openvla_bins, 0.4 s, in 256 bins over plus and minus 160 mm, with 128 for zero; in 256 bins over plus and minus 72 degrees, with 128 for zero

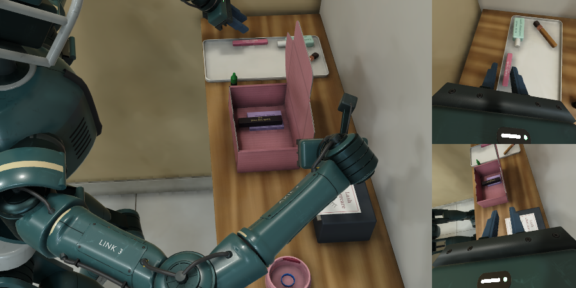R 190 7 1037, -5 -7 100, 100 -5 5, 24. L 72 -329 1528, 68 32 67, 8 86 -50, 29. Base. Camera 1007, 0 -66 -75

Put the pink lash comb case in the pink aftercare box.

128 128 128 128 128 128 56 133 134 134 128 128 128 60 128 128 128
